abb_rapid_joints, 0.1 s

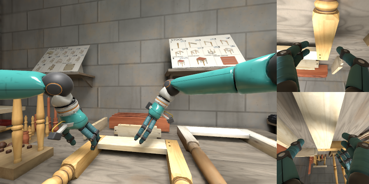R joints 105 26 -70 53 105 -64 -143, 621 99 777, -3 54 -84, -100 -7 -1, 97, tips 0 -58 145, 12 56 147, -12 57 147. L joints 54 78 -31 124 54 -78 -29, 511 302 762, 42 2 -91, -6 100 0, 70, tips 0 44 145, 12 -43 146, -12 -43 146. Torso joints 364. Base. Head 12 0. Camera 181 19 957, 98 21 -1, 21 -98 0
T_ROB_R: MoveAbsJ [105.4,26.3,-69.5,52.5,105.1,-63.6,-142.9], vmax, fine, tool0;
T_ROB_R: g_MoveTo 97.5;
T_ROB_R: Set_thumb [0.0,-58.2,145.3];
T_ROB_R: Set_index [11.5,56.2,147.0];
T_ROB_R: Set_middle [-11.5,56.7,146.9];
T_ROB_L: MoveAbsJ [53.9,77.6,-31.3,124.1,54.5,-77.8,-29.3], vmax, fine, tool0;
T_ROB_L: g_MoveTo 70.3;
T_ROB_L: Set_thumb [0.0,44.4,145.3];
T_ROB_L: Set_index [11.5,-43.1,146.4];
T_ROB_L: Set_middle [-11.5,-42.9,146.4];
Set_torso [363.6];
Set_base [0.0,0.0,0.0];
Set_head [12.1,0.4];

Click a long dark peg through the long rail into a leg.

T_ROB_R: MoveAbsJ [106.4,27.6,-68.7,53.9,105.2,-65.1,-141.9], vmax, fine, tool0;
T_ROB_R: g_MoveTo 98.6;
T_ROB_R: Set_thumb [0.0,-58.6,145.2];
T_ROB_R: Set_index [11.5,56.5,147.0];
T_ROB_R: Set_middle [-11.5,57.1,146.9];
T_ROB_L: MoveAbsJ [55.1,79.2,-29.8,125.5,57.3,-79.4,-28.9], vmax, fine, tool0;
T_ROB_L: g_MoveTo 70.5;
T_ROB_L: Set_thumb [0.0,44.8,145.5];
T_ROB_L: Set_index [11.5,-43.5,146.4];
T_ROB_L: Set_middle [-11.5,-43.3,146.4];
